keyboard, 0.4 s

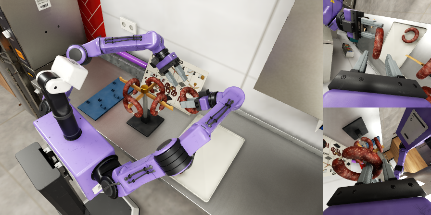R 132 706 651, -74 55 37, -61 -32 -73, 31. L 105 667 750, 59 61 -53, -61 76 20, 50. Base. Camera 1104, 3 75 66, 100 -4 0

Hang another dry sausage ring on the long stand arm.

R> x31
